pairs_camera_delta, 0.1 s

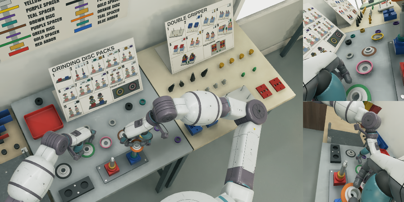R -64 188 1609, 0 63 78, -100 0 -1, 13, tips 25 34 134, 27 79 136, 8 56 78. L -300 214 1727, 4 56 83, -49 74 -47, 26, tips 24 -26 134, 25 -90 135, 9 -54 93. Base. Camera 1676, 11 -48 -87

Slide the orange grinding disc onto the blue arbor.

R: position x=-3 y=+0 z=+1 rotation rx=-0.2 ry=-1.0 rz=+0.5 grip=-13 thumb thumb_x=+1 thumb_y=+13 thumb_z=-5 index index_x=+2 index_y=-14 index_z=-7 middle middle_x=+0 middle_y=+0 middle_z=+0 | L: position x=-2 y=+3 z=+7 grip=+1 thumb thumb_x=+0 thumb_y=+0 thumb_z=+0 index index_x=+0 index_y=-1 index_z=-1 middle middle_x=+0 middle_y=+0 middle_z=+0 | base forward=+0 left=+0 turn_left=+0.0
